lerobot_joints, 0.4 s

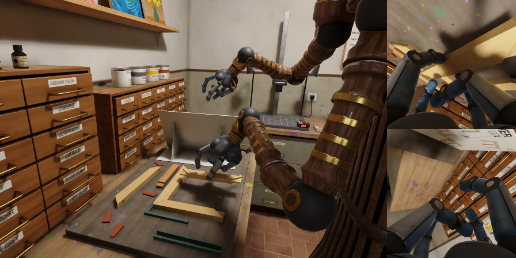R joints 86 64 -95 142 34 -91 64, 586 -393 1207, 59 -17 -79, 76 -22 61, 6, tips 0 34 122, 35 0 179, 0 60 179, -35 0 179. L joints 60 26 -118 123 -2 -97 62, 497 2 958, 46 -1 -89, -89 3 -46, 6, tips 0 -35 121, 30 0 180, 0 -60 179, -26 -1 181. Torso joints 546. Base. Camera 331 886 1423, 26 -92 -29, -96 -28 2
{"right_j1.pos": 86.5, "right_j2.pos": 64.4, "right_j3.pos": -95.3, "right_j4.pos": 141.6, "right_j5.pos": 34.2, "right_j6.pos": -91.2, "right_j7.pos": 64.0, "right_grip.pos": 3, "right_thumb_x.pos": 0.0, "right_thumb_y.pos": 34.3, "right_thumb_z.pos": 121.6, "right_index_x.pos": 34.9, "right_index_y.pos": 0.1, "right_index_z.pos": 179.1, "right_middle_x.pos": 0.0, "right_middle_y.pos": 59.7, "right_middle_z.pos": 178.8, "right_ring_x.pos": -34.7, "right_ring_y.pos": 0.4, "right_ring_z.pos": 178.6, "left_j1.pos": 59.5, "left_j2.pos": 25.9, "left_j3.pos": -117.7, "left_j4.pos": 123.1, "left_j5.pos": -1.5, "left_j6.pos": -96.7, "left_j7.pos": 61.5, "left_grip.pos": 3, "left_thumb_x.pos": 0.0, "left_thumb_y.pos": -34.6, "left_thumb_z.pos": 121.5, "left_index_x.pos": 29.7, "left_index_y.pos": 0.1, "left_index_z.pos": 180.1, "left_middle_x.pos": 0.0, "left_middle_y.pos": -59.8, "left_middle_z.pos": 178.8, "left_ring_x.pos": -25.7, "left_ring_y.pos": -0.7, "left_ring_z.pos": 180.6, "t1.pos": 546.1, "forward.pos": 0.0, "left.pos": 0.0, "turn_left.pos": 0.0}

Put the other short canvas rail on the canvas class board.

{"right_j1.pos": 86.4, "right_j2.pos": 64.4, "right_j3.pos": -95.3, "right_j4.pos": 141.7, "right_j5.pos": 34.2, "right_j6.pos": -91.3, "right_j7.pos": 64.1, "right_grip.pos": 3, "right_thumb_x.pos": 0.0, "right_thumb_y.pos": 34.2, "right_thumb_z.pos": 121.2, "right_index_x.pos": 35.2, "right_index_y.pos": -0.1, "right_index_z.pos": 178.3, "right_middle_x.pos": 0.0, "right_middle_y.pos": 59.7, "right_middle_z.pos": 179.0, "right_ring_x.pos": -35.3, "right_ring_y.pos": 1.0, "right_ring_z.pos": 178.5, "left_j1.pos": 44.0, "left_j2.pos": 15.4, "left_j3.pos": -103.7, "left_j4.pos": 116.6, "left_j5.pos": -9.0, "left_j6.pos": -97.5, "left_j7.pos": 56.7, "left_grip.pos": 3, "left_thumb_x.pos": 0.0, "left_thumb_y.pos": -34.3, "left_thumb_z.pos": 121.1, "left_index_x.pos": 22.6, "left_index_y.pos": -0.2, "left_index_z.pos": 177.3, "left_middle_x.pos": 0.0, "left_middle_y.pos": -59.9, "left_middle_z.pos": 178.7, "left_ring_x.pos": -17.9, "left_ring_y.pos": -1.0, "left_ring_z.pos": 177.4, "t1.pos": 546.1, "forward.pos": 0.1, "left.pos": 0.1, "turn_left.pos": 0.0}
